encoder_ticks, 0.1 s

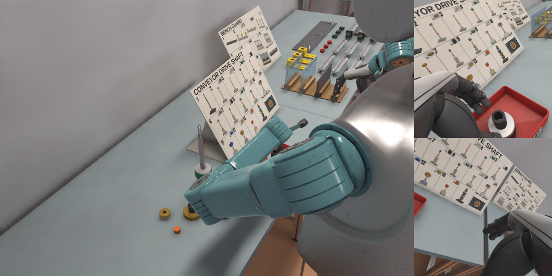R joints 51 86 -59 134 47 -60 59, 404 -339 213, 0 0 -100, 100 0 0, 96, tips 15 -12 123, 21 106 124, 4 106 125. L joints 50 15 -76 98 15 -66 89, 460 -72 99, -1 -42 -91, -100 2 1, 40, tips 15 -19 124, 24 -75 126, 7 -74 125. Torso joints 352. Base. Camera -194 554 844, 69 -39 -61, -54 -84 -6
2627,3028,1375,3578,2585,1367,2718,96,15,-12,123,21,106,124,4,106,125,2619,2215,1182,3163,2213,1300,3059,40,15,-19,124,24,-75,126,7,-74,125,352,0,0,2048

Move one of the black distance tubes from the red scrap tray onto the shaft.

2627,3029,1375,3578,2585,1368,2718,96,15,-12,123,21,106,124,4,106,125,2619,2179,1176,3138,2198,1293,3069,40,15,-20,124,24,-74,126,7,-74,125,352,0,0,2048
